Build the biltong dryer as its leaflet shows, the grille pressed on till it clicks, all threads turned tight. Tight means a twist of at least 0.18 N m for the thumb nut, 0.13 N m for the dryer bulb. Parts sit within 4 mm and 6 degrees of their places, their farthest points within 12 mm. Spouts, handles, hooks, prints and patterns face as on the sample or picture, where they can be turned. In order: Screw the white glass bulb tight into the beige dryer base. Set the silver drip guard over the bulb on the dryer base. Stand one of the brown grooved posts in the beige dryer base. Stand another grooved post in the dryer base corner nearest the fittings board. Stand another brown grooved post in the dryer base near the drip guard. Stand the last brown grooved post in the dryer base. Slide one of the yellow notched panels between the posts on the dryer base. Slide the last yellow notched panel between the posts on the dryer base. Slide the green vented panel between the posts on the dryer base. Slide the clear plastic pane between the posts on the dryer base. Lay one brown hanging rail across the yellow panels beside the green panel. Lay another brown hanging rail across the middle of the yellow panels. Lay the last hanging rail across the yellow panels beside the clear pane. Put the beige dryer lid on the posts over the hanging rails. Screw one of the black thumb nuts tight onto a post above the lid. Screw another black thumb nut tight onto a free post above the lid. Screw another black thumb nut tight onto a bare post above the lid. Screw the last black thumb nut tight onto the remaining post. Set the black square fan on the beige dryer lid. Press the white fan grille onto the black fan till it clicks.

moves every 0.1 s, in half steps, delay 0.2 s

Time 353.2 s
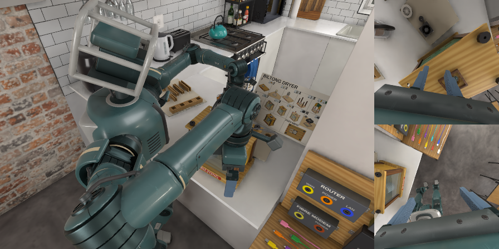C540 R529622335500600500489500401110e476578282 L556662454500600499513499401039e510617513

L549516543500462500500
L551530544500462500500
L551546544500462500500
L549564543502462498500e507510495
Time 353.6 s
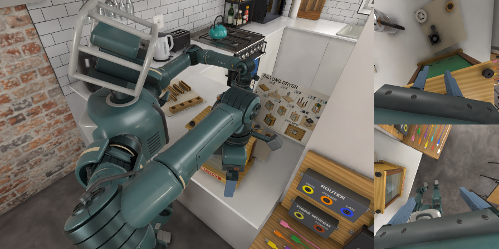C540 R529622335500600500489500401110e476578282 L567666464500600499540499408039e511619513

L549580543502462498500
L551586544500464498500
L549590543500464500500
L544592540500466500500
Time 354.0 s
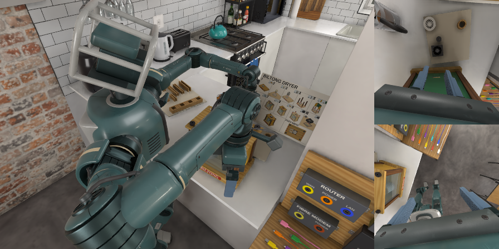C540 R529622335500600500489500401110e476578283 L577681473500600500564500423039e513623512

L539596533500470498500
L530602526500478498500
L523604518500484498500
L518596513500488498500
